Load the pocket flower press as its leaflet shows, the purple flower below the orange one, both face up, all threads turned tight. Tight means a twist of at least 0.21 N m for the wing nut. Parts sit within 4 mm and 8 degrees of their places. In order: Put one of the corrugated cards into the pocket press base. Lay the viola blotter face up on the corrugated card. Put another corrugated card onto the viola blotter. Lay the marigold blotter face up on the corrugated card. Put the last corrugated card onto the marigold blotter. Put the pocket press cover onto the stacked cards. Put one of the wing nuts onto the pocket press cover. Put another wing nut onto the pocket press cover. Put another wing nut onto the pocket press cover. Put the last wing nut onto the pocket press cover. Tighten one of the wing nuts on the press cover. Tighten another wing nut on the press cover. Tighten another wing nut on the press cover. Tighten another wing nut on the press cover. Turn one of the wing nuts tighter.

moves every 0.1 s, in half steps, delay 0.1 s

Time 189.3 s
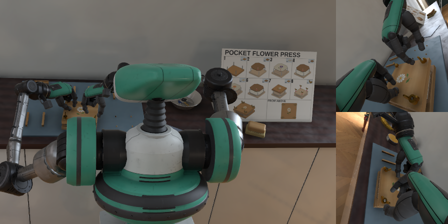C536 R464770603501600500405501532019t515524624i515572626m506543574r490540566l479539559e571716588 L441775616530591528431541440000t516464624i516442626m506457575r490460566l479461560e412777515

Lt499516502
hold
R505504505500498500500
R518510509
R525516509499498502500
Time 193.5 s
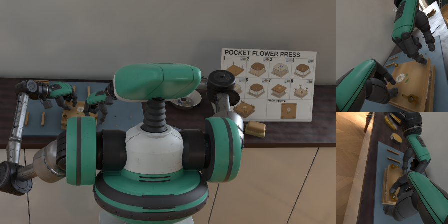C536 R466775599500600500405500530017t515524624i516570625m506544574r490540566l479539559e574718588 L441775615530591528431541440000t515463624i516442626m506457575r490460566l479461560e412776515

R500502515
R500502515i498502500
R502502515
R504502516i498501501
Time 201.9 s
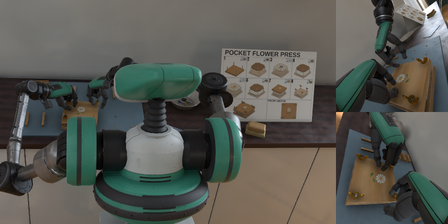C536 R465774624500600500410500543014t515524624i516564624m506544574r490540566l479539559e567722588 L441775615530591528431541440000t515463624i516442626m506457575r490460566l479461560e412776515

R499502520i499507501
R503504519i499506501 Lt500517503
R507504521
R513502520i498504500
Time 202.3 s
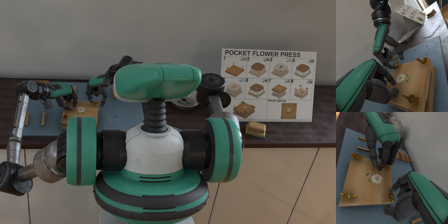C536 R465774627500600500409500542017t515524624i516570625m506544574r490540566l479539559e566723588 L441775615530591528431541440000t515463624i516442626m506457575r490460566l479461560e412776515

R516502517i498502500
R511502511
Ri499497500
Ri500496499
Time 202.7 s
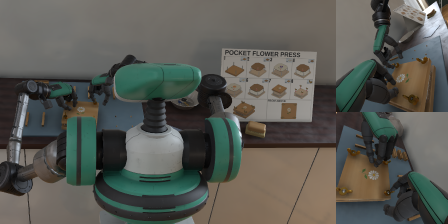C536 R467774629500600500409500542020t515524624i514575626m506544574r490540566l479539559e567723588 L441775615530591528431541440000t515463624i516442626m506457575r490460566l479461560e412776515

R501502504i500495499
Ri500494499
Ri500494499
Ri500493499
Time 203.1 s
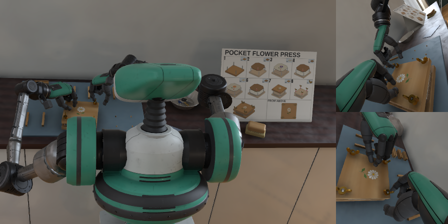C536 R467774630500600500410500543019t515524624i515573626m506543574r490540566l479539559e567723588 L441775615530591528431541440000t515463624i516442626m506457575r490460566l479461560e412776515

hold
Ri500493499
hold
Ri501493499
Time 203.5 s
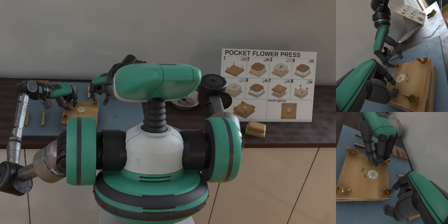C536 R467774630500600500410500543018t515524624i514571625m506543574r490540566l479539559e567723588 L441775615530591528431541440000t515463624i516442626m506457575r490460566l479461560e412776515

hold
Ri501493499
hold
R506502502
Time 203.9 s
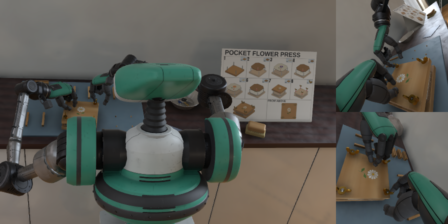C536 R467774630500600500410500543017t515524624i515569625m506543574r490540566l479539559e567723588 L441775616530591528431541440000t515463624i516442626m506457575r490460566l479461560e412776515

R514502502
R516500500e516492500
R517500498i500493499
R514502494
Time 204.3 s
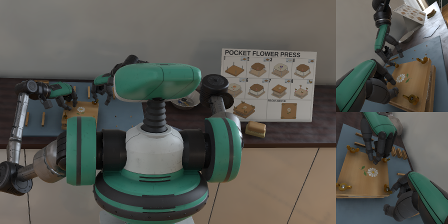C536 R470774630500600500410500543017t515524624i515569625m506543574r490540566l479539559e570722588 L441775616530591528431541440000t515463624i516442626m506457575r490460566l479461560e412776515

R511502489
R508502488i501496499
R500502485 Lt499518503
R494502484i500500499
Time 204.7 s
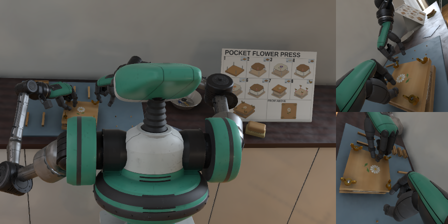C536 R473774628500600500410500543015t515524624i515565625m506543574r490540566l479539559e573722588 L441775616530591528431541440000t515464624i516442626m506457575r490460566l479461560e412776515

R490502485i500501500
R487502486i500502500 Lt499517503
R483502487i500503501
R480502490i500503501
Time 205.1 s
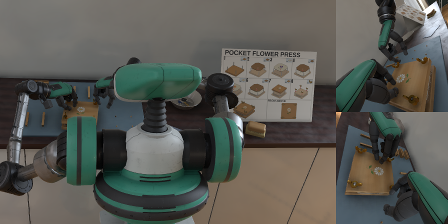C536 R471774625500600500410500543015t515524624i515564624m506543574r490540566l479539559e573722588 L441775616530591528431541440000t515464624i516442626m506457575r490460566l479461560e412776515

R477502494i500504501
R478504496i500505501
R479504502
R483504508i499506501
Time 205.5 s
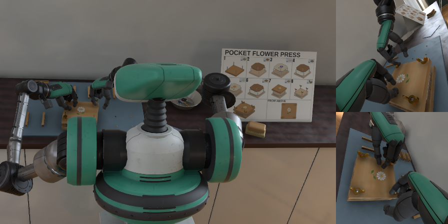C536 R467774623500600500410500543015t515524624i516565625m506543574r490540566l479539559e570722588 L441775615530591528431541440000t515464624i516442626m506457575r490460566l479461560e412776515

R487504511i499506501
R491502516i499506501
R495502517i499506501
R501502521
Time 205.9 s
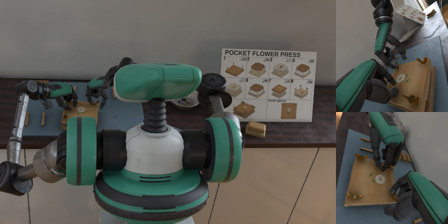C536 R465775624500600500409500543017t515524624i515568626m506544574r490540566l479539559e567722588 L441775615530591528431541440000t515463624i516442626m506457575r490460566l479461560e412776515

R503502519
R507502521i499503500e500496500
R511502520i499502500
R516502517
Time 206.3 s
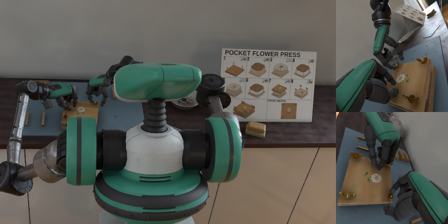C536 R465775627500600500409500542018t515524624i515571626m506544574r490540566l479539559e566723588 L441775615530591528431541440000t515463624i516442626m506457575r490460566l479461560e412776515

R519502514i499499499
R520502510
R519504505i499496499
R517504498i499494499
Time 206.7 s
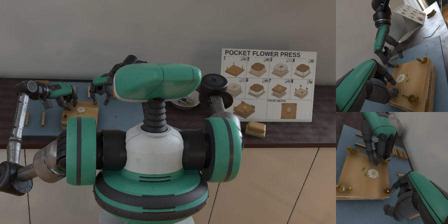C536 R469775630500600500410500543020t515524624i515575626m506544574r490540566l479539559e570723588 L441775615530591528431541440000t515464624i516442626m506457575r490460566l479461560e412776515

R516502494i500493499
R511502491i501492499
R508502488i501491499
R500502484
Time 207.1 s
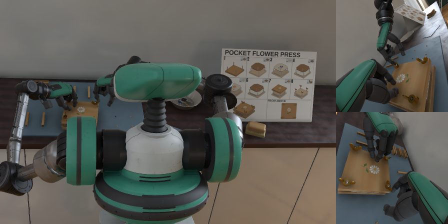C536 R472775629500600500410500543019t515524624i514573625m506543574r490540566l479539559e573723588 L441775616530591528431541440000t515464624i516442626m506457575r490460566l479461560e412776515

R496502484i501492499
R490502485
R485502486i501495500
R481502486
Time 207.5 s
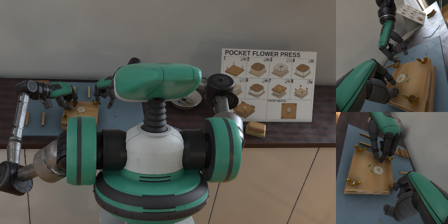C536 R472775625500600500410500543016t515524624i515566625m506543574r490540566l479539559e573722588 L441775616530591528431541440000t515464624i516442626m506457575r490460566l479461560e412776515

R478502490i500499500 Lt500517502
R477502494i500502500
R478504498i500505501e482494499
R481504503i500507501
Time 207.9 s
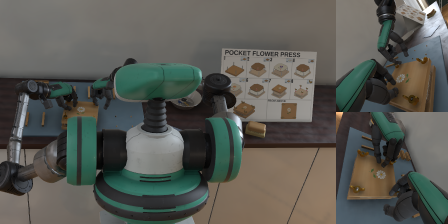C536 R468775623500600500410500543013t515524624i516561624m506543574r490540566l479539559e571722588 L441775616530591528431541440000t515464624i516442626m506457575r490460566l479461560e412776515

R484504506i499508501
R489502511i499508501 Lt500516503
R491502516i499507501
R495502517i499507501
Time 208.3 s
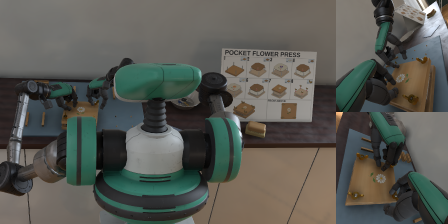C536 R465775624500600500410500543016t515524624i516567625m506544574r490540566l479539559e566722588 L441775615530591528431541440000t515464623i516442626m506457575r490460566l479461560e412776515

R501502519 L499520502t500515503
R502502515
Ri498503500 Lt500515504
hold
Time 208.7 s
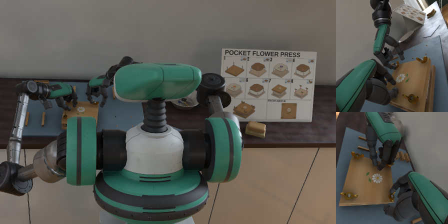C536 R465775627500600500409500543018t515524624i516570626m506544574r490540566l479539559e566722588 L441775615530591528431541440000t515464623i516442626m506457575r490460566l479461560e412776515

hold
Ri499501500
R500502508
R503502511 Lt499517503
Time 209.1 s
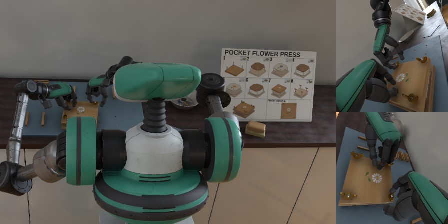C536 R465775627500600500409500542018t515524624i515571625m506544574r490540566l479539559e566722588 L441775615530591528431541440000t515462624i516442626m506457575r490460566l479461560e412776515

R506502514
R508502515i499500500 Lt499518503
R509502513
R511502511i499499500
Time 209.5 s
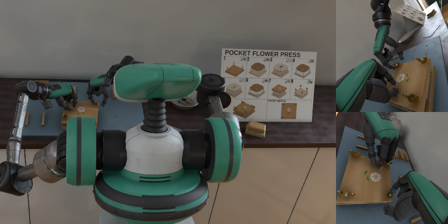C536 R466775628500600500409500542019t515524624i515571626m506544574r490540566l479539559e566723588 L441775615530591528431541440000t515462624i516442626m506457575r490460566l479461560e412776515

R513502512i499498500
R514502510i499496500 Lt499519503
R513504506i500495500
R514504504 Lt498519502
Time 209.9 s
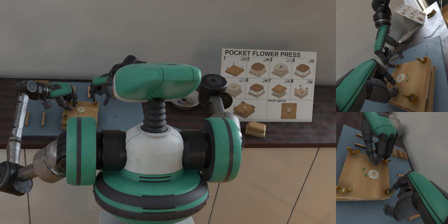C536 R468775630500600500410500543019t515524624i514573626m506543574r490540566l479539559e569723588 L441775615530591528431541440000t515463624i516442626m506457575r490460566l479461560e412776515

R512504501i501494499
R513502499i501493499 L503520503
R511502497i501492498 Lt498519503
R510502494
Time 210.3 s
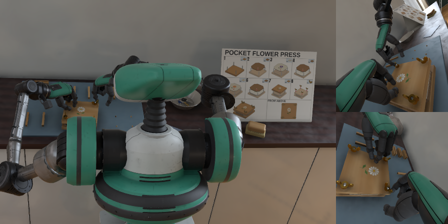C536 R471775630500600500410500543019t515524624i515572626m506543574r490540566l479539559e571723588 L441775616530591528431541440000t515464623i516442626m506457575r490460566l479461560e412776515

R506502491i501493498
R505502491i501494499
R501502490 Lt498517503
R499500489
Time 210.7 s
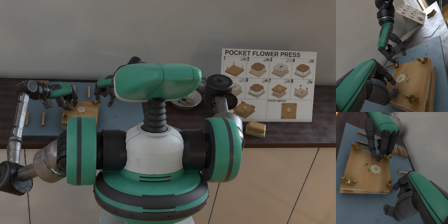C536 R473775628500600500410500543016t515524624i515567625m506543574r490540566l479539559e573723588 L441775616530591528431541440000t515464624i516442626m506457575r490460566l479461560e412776515

R495500488
R492502490i500497500
R491502489i500498500 Lt498516503
R489502489e494492500
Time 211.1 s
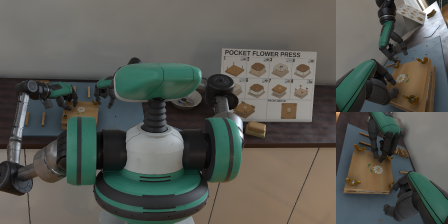C536 R472775626500600500410500543016t515524624i515566625m506543574r490540566l479539559e573722588 L441775616530591528431541440000t515465624i516442626m506457575r490460566l479461560e412776515

R489502489i500499500
R486502490i501500500
R499502502500500500500i500501500 Lt499515504
R503502503i500502500
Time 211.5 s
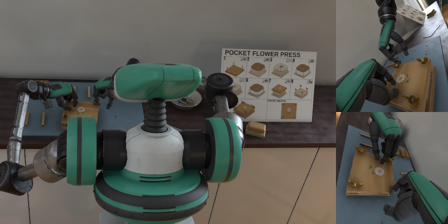C536 R471775625500600500410500544015t515524624i515565625m506543574r490540566l479539559e573721588 L441775616530591528431541440000t515465624i516442626m506457575r490460566l479461560e412776516

R501502502498498499500i500502500 Lt499515503
Ri500502500
Ri500503500
Ri500503501
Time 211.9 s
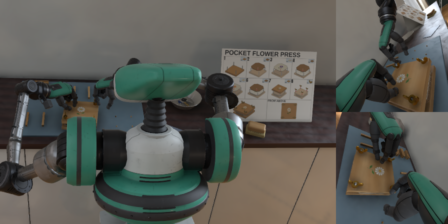C536 R471775625500600500410500543016t515524624i515566625m506544574r490540566l479539559e573722588 L441775616530591528431541440000t515463625i516442626m506457575r490460566l479461560e412776515

R498500499i500504501
R498490501500498500500
R495480505t500501500i500501500
R480474511500498500500t500504499i500496499
R466476518500498500500t501508499i501491498m500500497r500500497l500500498
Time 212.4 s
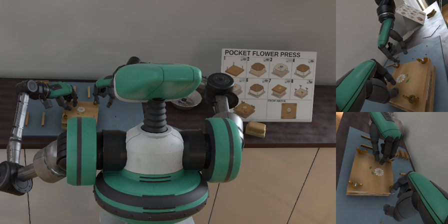C536 R471773625500600500409500542017t515524624i515569625m506544574r490540566l479539559e573721588 L441775616530591528431541440000t515464624i516442626m506457575r490460566l479461560e412776515

R459486520t501510498i501489497
R462496519t500498501i499503501m500500501r500500501l500500501
R476500510
hold
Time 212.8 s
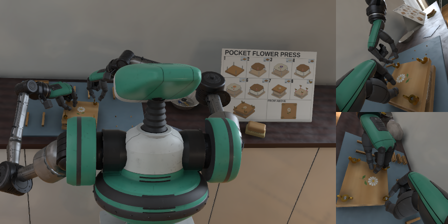C536 R464769628500600500409500541005t516532623i516561624m506543572r490540564l479539558e564721588 L441775616530591528431541440000t515463624i516442626m506457575r490460566l479461560e412776515

R499502504 Lt498516502
Rt500499500i500501500
R497504503500498500500t500503500i500497500
R498516506500496500500t500504499i500496499
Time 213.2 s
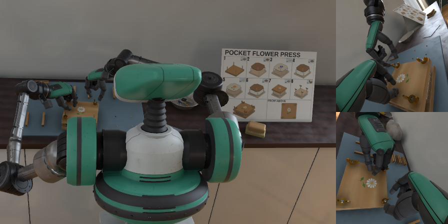C536 R463769628500600500409500541014t515527624i515567625m506544574r490540566l479539560e563721588 L441775616530591528431541440000t515464624i516442626m506457575r490460566l479461560e412776515

R500530508500494500500t501512497i502488497m500500498r500500498l500500498
R500534506500494500500t500501500i500499500m500500501r499500500l500499500
R499528504500500500500t500505499i500495499m500500499r500500499l500500499
R499516502500514500500t499494502i499504502m500500501r500500501l500500501e502492501
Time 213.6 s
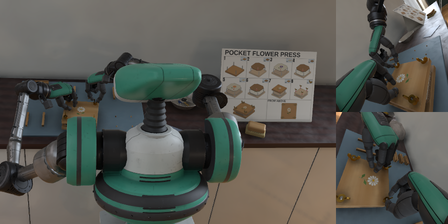C536 R463773629500600500407500538002t516534623i516559624m506543573r490540565l479539559e563724588 L441775616530591528431541440000t515464624i516442626m506457575r490460566l479461560e412776515

R499506502500528500500i500499501e504478499 Lt499515503
R499504502500534500500t500502500i500499500
R498502501500536500500t501510498i501492498m500500499r500500498l500500499
R498502501500536500500t500503500i499500500m500500501r499500500l501500500
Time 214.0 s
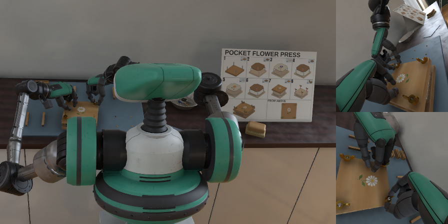C536 R463775629500600500415500553007t515530624i516560625m506543574r490540566l479539560e563721588 L441775616530591528431541440000t515464624i516442626m506457575r490460566l479461560e412776515

R498502501500536500500t501505499i500495499m500500501
R499502502501536498500t503516495i502486495m500500498r500500498l500500498
R499502504501536498500t505526490i504476489l500500497e481480495
R497502503500536500500t505523491i504478490m500500497r500500497 Lt499515503
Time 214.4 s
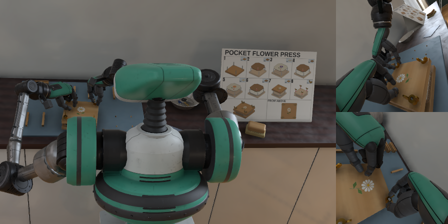C536 R463775629500600500432500574003t512534624i516559625m506543574r490540565l479539559e561718587 L441775616530591528431541440000t515464624i516442626m506457575r490460566l479461560e412776515

R498502501500536500500t505520492i502482492m500500497r500500497l501501498
R498506499499536498500t505512496i500489495m500500497l501501498
R498506501499536498500t505511496m500500497r500500497l501501498
R499506502499534498500t506509497i500490496m500500497l500500498
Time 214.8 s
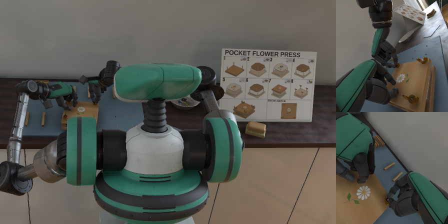C536 R463775629500600501454499589000t511542621i519552623m506543569r490540561l479540555e556715586 L441775616530591528431541440000t515464624i516442626m506457575r490460566l479461560e412776515

R498506499500532500500t506507498i499493497m500500497r500501497l500500498 Lt499515503
R500506500500522500500t506505499i498495498m500500497l500500498
Rt506503500i499497499m500500497r500501498l500501498
Rt506501500i499499499m500501498r500501498
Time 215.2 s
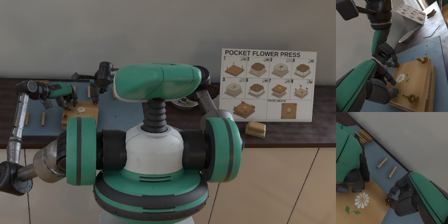C536 R462775629499600501475499597000t509542622i518552623m506544565r490541558l478540552e552715585 L441775616530591528431541440000t515463624i516442626m506457575r490460566l479461560e412776515

R502508501499500498500t506499501i499501500m500501498r500501499l500501499
Rt506497501i499502500m500501500r500502500
R501508502499502498500i499502501m500500501r500501501l501500501
R501508502501514498500m500500502e490514499
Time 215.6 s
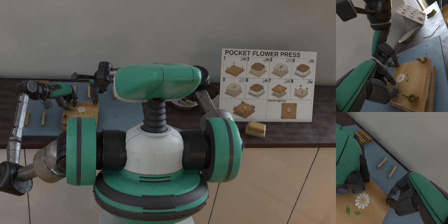C536 R462775629500600500475500597000t509542621i517552623m506545563r490542557l478542551e551715585 L441775616530591528431541440000t515463624i516442626m506457575r490460566l479461560e412776515

R501506502501528498500t507499501i499500500e480524497
R502508501498534499500m500500499e474528495
R502508501498536499500t506498501m500500499r499500499e471528492
R502506501501536498500l500500499e470530490
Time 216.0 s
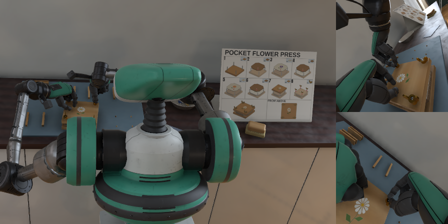C536 R462775629500600500492500600000t509542621i517552623m506545565r490543558l479541552e548719584 L441775616530591528431541440000t515463624i516442626m506457575r490460566l479461560e412776515

R500506500501534498500 Lt498516503
R500506500499522498500t507499501i500499500m500500499
Rt507500501
Ri500498499r500501499
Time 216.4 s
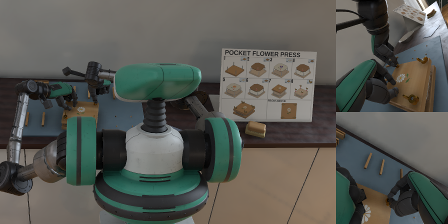C536 R462775630500600501514499599000t509542621i517552623m506545564r490542557l478541551e542722582 L441775616530591528431541440000t515463624i516442626m506457575r490460566l479461560e412776515

Ri500499499
R500508500498502499500t507498501i499500500
R499508502498514499500t507497501
R499508502498526499500t507498501
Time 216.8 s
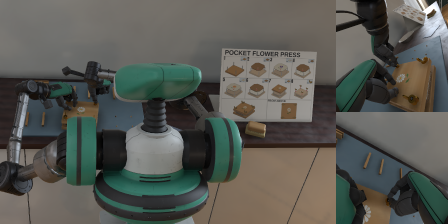C536 R463775630500600500516500599000t509543621i517552623m506545563r490543556l478541551e541722582 L441775616530591528431541440000t515463624i516442626m506457575r490460566l479461560e412776515

R500508500498520499500
hold
L501520502
hold
R500508500499498498500
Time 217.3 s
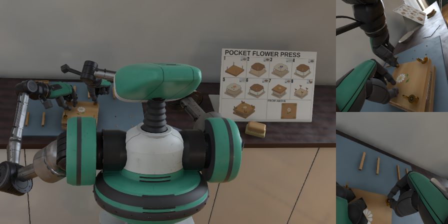C536 R463775630500600500527500596000t508542621i517552623m506545563r490543556l478541551e538723580 L441775616530591528431541440000t515463624i516442626m506457575r490460566l479461560e412776515

R502508499499486498500
R502508499498472499500
R502508499498466499500t507495502i499503500m500500502r500499502l500500501
R502508501498464499500t506492503i499506501m500500504r500499504l500499503
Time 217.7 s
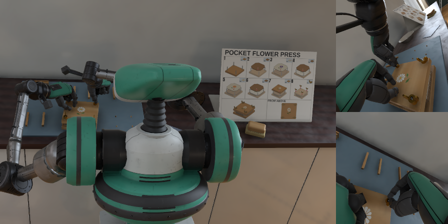C536 R463775630500600501517499599000t509543621i517552623m506545563r490543556l478541551e541723581 L441775616530591528431541440000t515463624i516442626m506457575r490460566l479461560e412776515

R502506501498464499500t505484504i498514502m500499509r500497507l500499505
R502504501498466499500t505487504i499510503r500498507l500499504
R500496500498478499500t504480503i499513501
R497486497t503478503i499507500m500500502l500500502 Lt498516503
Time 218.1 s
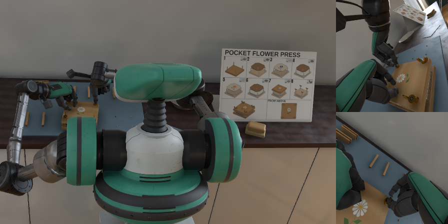C536 R463774630500600501490499600000t514539622i516564626m506543572r490540564l478540556e550723585 L441775616530591528431541440000t515464624i516442626m506457575r490460566l479461560e412776515

R495478496t503478502i499504499m500500502r500500502
R498474501t501492501r500500501l501500502
R499484502t499503500i500499500 L501520502
R499496502t498507500
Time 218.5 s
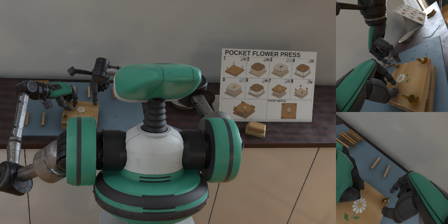C536 R463770629500600500488500599025t517517625i515570625m506543574r490540566l478540558e550721585 L441775615530591528431541440000t515463624i516442626m506457575r490460566l479461560e412776515

Rt499506499l500499501 Lt498517502
hold
hold
hold
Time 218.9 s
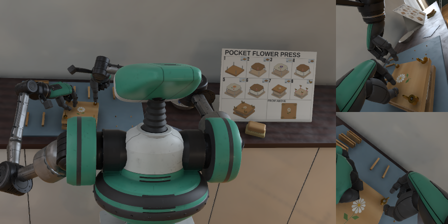C536 R463769629500600500488500599017t515524624i515569625m506543574r490540566l478539560e550721585 L441775616530591528431541440000t515464624i516442626m506457575r490460566l479461560e412776515

Rl501500500
R499504502
Lt499516503
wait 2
R499498502498496506500i500499500
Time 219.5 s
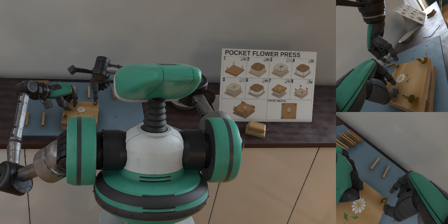C536 R463769629500600500488500599017t515524624i515569625m506543574r490540566l479539560e550721585 L441775616530591528431541440000t515464624i516442626m506457575r490460566l479461560e412776515

R502496501497492512500t500506499i501493499m500500499r500500499l500500499 Lt499516503
R504498501493488517500t500501500i500499500m499500500r500501500l500499500 Lt499516503
R503504503492482523500t500506499i501494499m500500499r500500499l500500499
R505506505492480529500t500498501i500502501m500500501r500500501l500500501 L500520500
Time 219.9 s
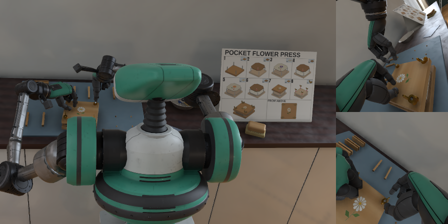C536 R463768629488599496479501598012t515528624i516565625m506543574r490540566l479539559e558723587 L441775616530591528431541440000t515464624i516442626m506457575r490460566l479461560e412776515

R505506505492480531500
R503504505490480528500e552524506 Lt499516503
R503506505491482526500i499501500 L501520502
R503504505494486523500
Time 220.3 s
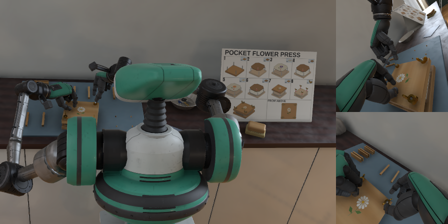C536 R464769629471595488466501594015t515526624i516567626m506543574r490540566l478539560e567728588 L441775615530591528431541440000t515463624i516442626m506457575r490460566l479461560e412776515

R503504505496490515500
R501504504498494508500
hold
hold
